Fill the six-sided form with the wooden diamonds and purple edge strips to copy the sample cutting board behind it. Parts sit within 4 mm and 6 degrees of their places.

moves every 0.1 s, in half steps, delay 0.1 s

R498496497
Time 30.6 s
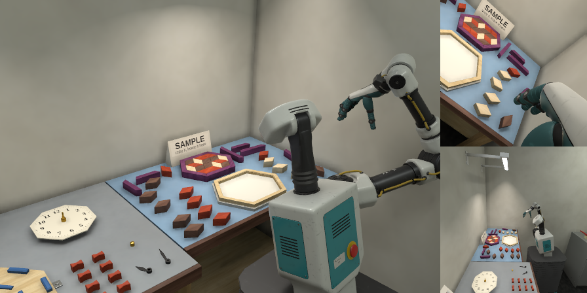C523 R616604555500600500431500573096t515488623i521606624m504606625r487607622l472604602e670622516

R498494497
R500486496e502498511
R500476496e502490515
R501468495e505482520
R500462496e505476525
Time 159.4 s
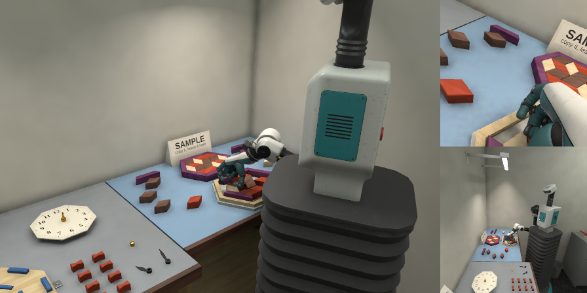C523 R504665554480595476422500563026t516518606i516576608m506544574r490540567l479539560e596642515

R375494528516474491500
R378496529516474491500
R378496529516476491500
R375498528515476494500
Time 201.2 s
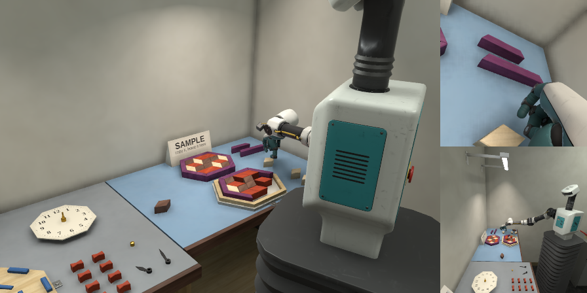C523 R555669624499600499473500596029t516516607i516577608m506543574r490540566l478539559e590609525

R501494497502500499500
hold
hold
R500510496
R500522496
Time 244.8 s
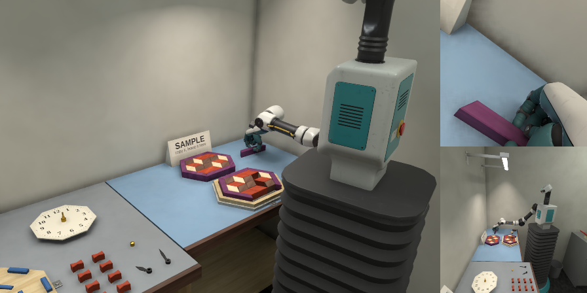C523 R540676654500600500440500580008t517529606i518561608m507544574r490540566l479539560e601627569

R501488497m500500497l501500497
R501472497t500506497i501493497m500500497r500500497
R501454497m500500497r500500497l501501497
R501444495m500500497
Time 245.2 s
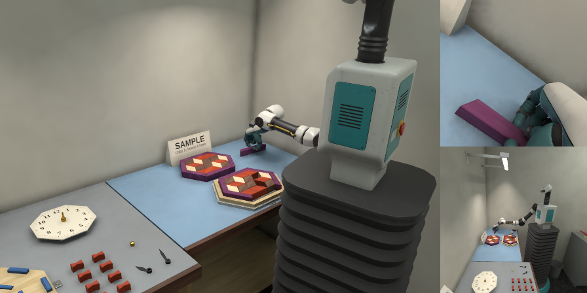C523 R540673654500600500440500580007t518531606i518561608m507544570r490540562l479539556e602626570

R504444486t500505498m500500497r500500497l500500498
R508454477m500500497l500500498
R515466461
R520474442m500500497r500501498l500501498
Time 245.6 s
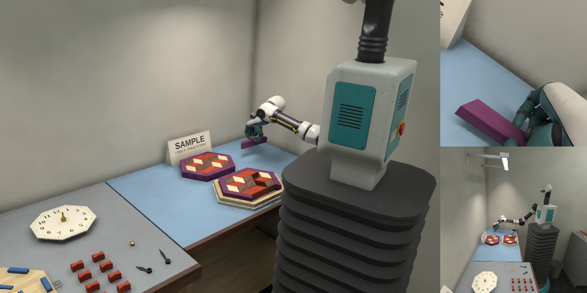C523 R541663651500600500440500580007t518531607i518561608m507544566r490540559l479540554e606627569

R525482428500498500500
R526488422
R524494433m500501498r500501499l500501499
R517500449
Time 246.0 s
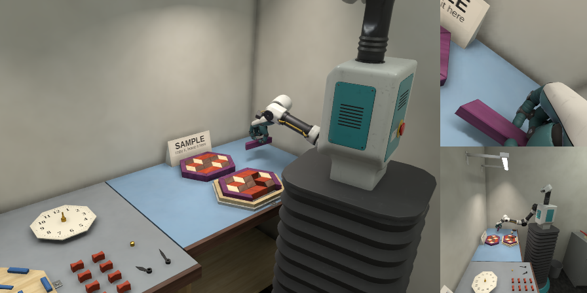C523 R546660638500600501439499580007t518531607i518561608m507544564r490541557l479541552e617632562

R510502469
Rr499501499
hold
R499498498
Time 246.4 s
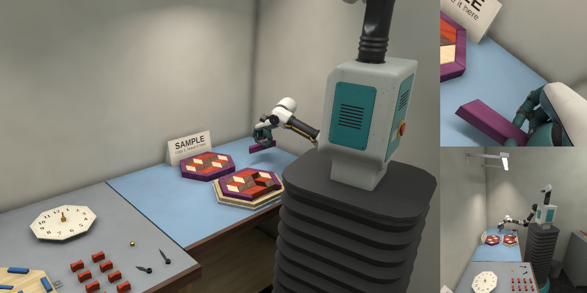C523 R547661632500600500439499580007t518531607i518561608m507545562r490542556l478541551e619633560

hold
hold
hold
B499502501
B495507502
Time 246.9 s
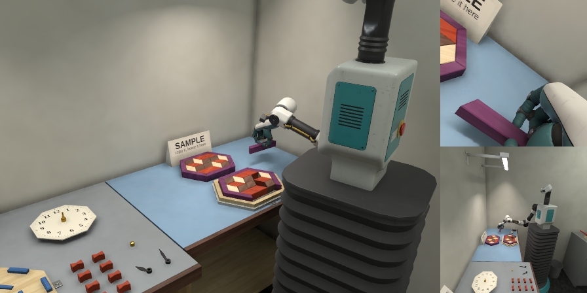C523 R547661632500600500439500579007t518531607i518561608m507545562r490542556l478542551e619633560

B488514504
B482522507
B476530510
B472536512
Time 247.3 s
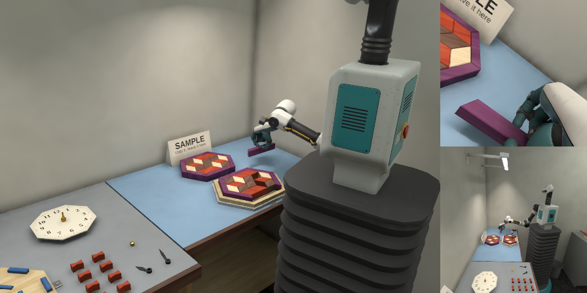C523 R545661621500600500438500578007t518531607i518561608m507545562r490542556l478542551e619633549

B468540513
B465544514
B464545514
B465545514
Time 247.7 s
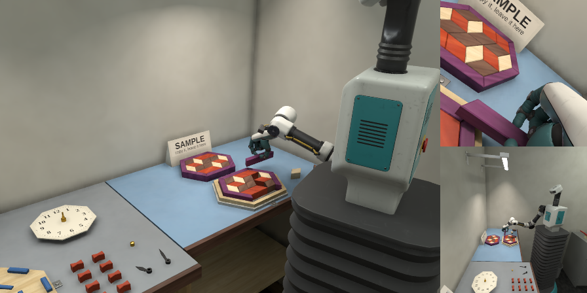C523 R541661596500600500435500576007t518531607i518561608m507545562r490542556l478542551e617633528

B465544514
B467542514
B470537512
B475532510
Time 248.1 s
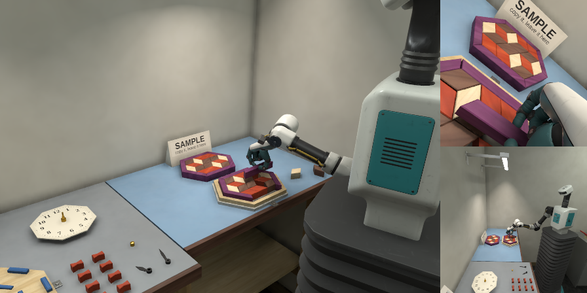C523 R538661572500600500432499573007t518531607i518561608m507545562r490542556l478542551e616633508

R499500503 B480525508
B486518506
B492509503
hold
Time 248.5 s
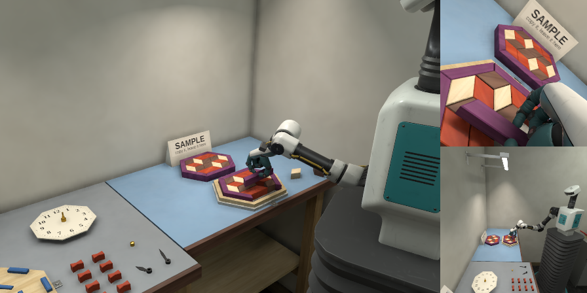C523 R537661561500600501431499572007t518531607i518561608m507545562r490542556l478542551e617633498

hold
Rt499505497r500501499l500500499
hold
hold
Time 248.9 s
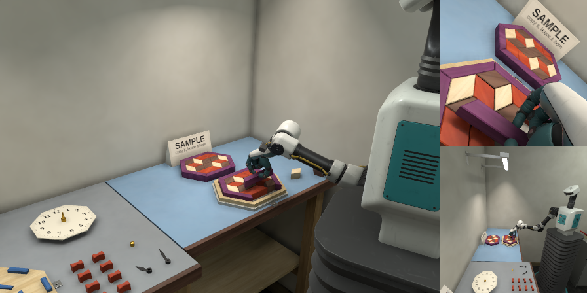C523 R537661562500600500431500572007t518531607i518561608m507545562r490543556l478542551e617633498

hold
hold
hold
hold
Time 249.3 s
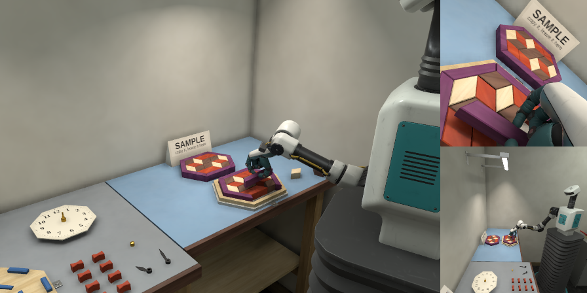C523 R537661561500600500431500572007t517531607i518561608m507545562r490543555l478542551e617633498

R507494489500502500500
R516492477500504500500
R530498464500506500500
R536508458500508500500
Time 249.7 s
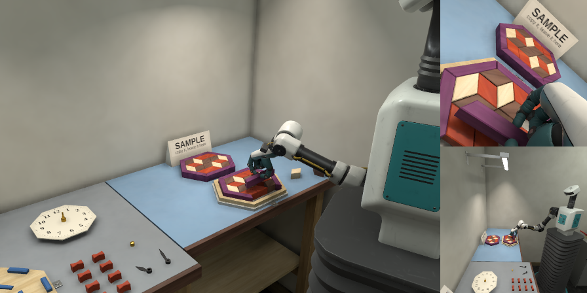C523 R541661557500600500433500574007t517531607i518561608m507545562r490543555l478542551e621634496

R533514462500508500500
R521514472500506500500
R510510485
R501506495
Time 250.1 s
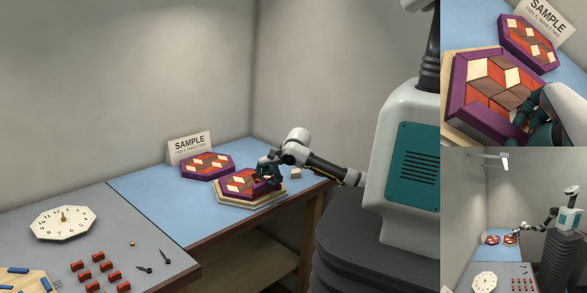C523 R545664552499600500436499577007t517531607i518561608m507545562r490543555l478542551e626636491

hold
hold
hold
hold
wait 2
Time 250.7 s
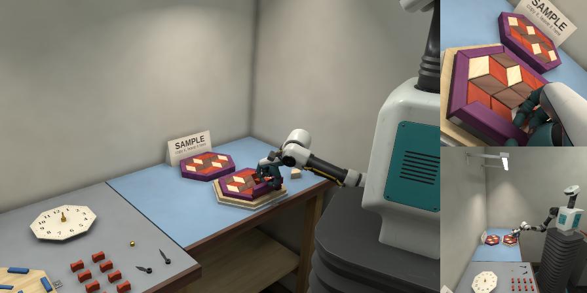C523 R545665552500600500436500576007t517531607i518561608m507545562r490543555l478542551e626636491

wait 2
R496498498
R494498494498500501500
R494500494
R497502495499500503500
R498506497
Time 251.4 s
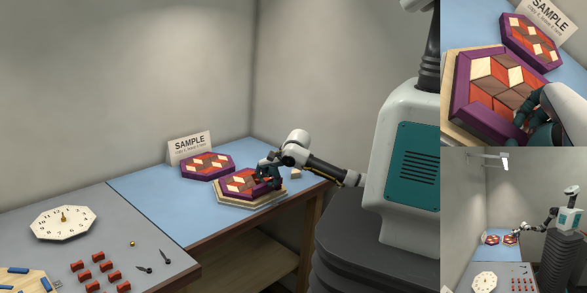C523 R544665552499600499436500576007t517531607i518561608m507545562r490543555l478542551e626636491

R501510497
R499510498
R500510500
R497508499
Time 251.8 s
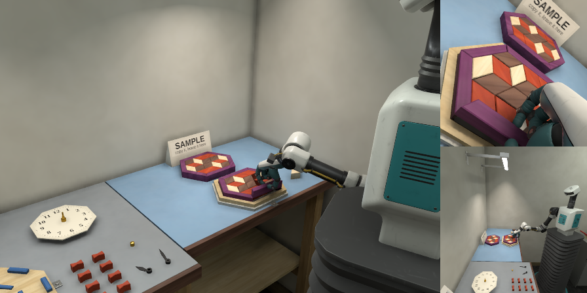C523 R544667552498600499436499576007t517531607i518561608m507545562r490543555l478542551e626636490

R499510498
R497508499
R499506498
R499504498t500502499i501496498
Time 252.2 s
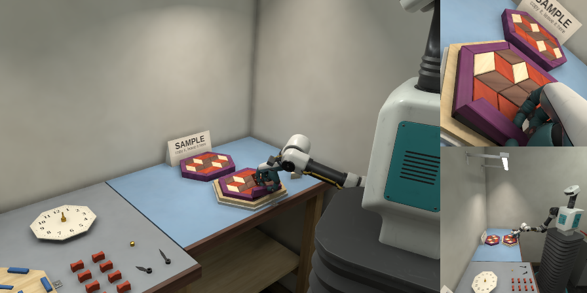C523 R544669552498600499435499576007t517531606i518562608m507545562r490543555l478542551e626636489

Rt500500501i500499500
Rt500498500i500502500
Rt500495500i500504500
Rt500493501i499507499m500499503r500499502l500499501
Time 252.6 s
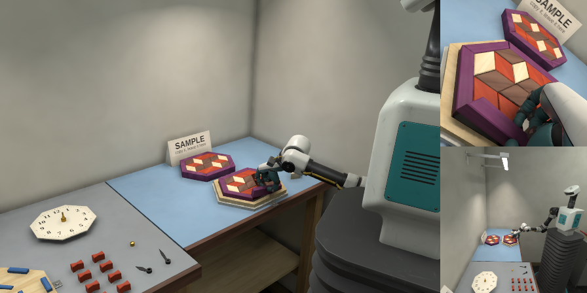C523 R544670552498600499435499576009t517530607i518563608m507545562r490543555l478542551e626637489

R499498498t500494500m500499506r500498506l501498505
Rt500498500i499503500r500499504l501499504
Rt500501499m500500506r500498504l501498504
Rm500500506r500499505l500499504
